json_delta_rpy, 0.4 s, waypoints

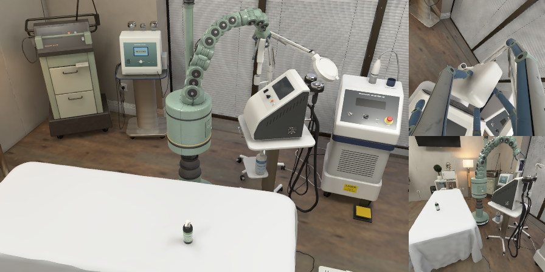R 349 511 1307, -6 66 -74, 100 8 -1, 46, tips 0 -26 196, 107 -35 187, 18 25 197, -18 25 196, -129 -42 172. Camera 770 -2056 2302, -25 79 -56, 95 31 0

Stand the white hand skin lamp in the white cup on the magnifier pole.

{"arm": {"position": {"x": -38.2, "y": 141.9, "z": -69.8}, "rotation": {"roll": 2.3, "pitch": -0.8, "yaw": 2.4}, "grip": 0.17, "thumb": {"thumb_x": 0.0, "thumb_y": 26.5, "thumb_z": -9.2}, "index": {"index_x": 0.2, "index_y": -0.2, "index_z": -0.1}, "middle": {"middle_x": -10.9, "middle_y": -14.8, "middle_z": -5.1}, "ring": {"ring_x": 10.9, "ring_y": -14.8, "ring_z": -5.0}, "little": {"little_x": -0.2, "little_y": -0.2, "little_z": -0.2}}}
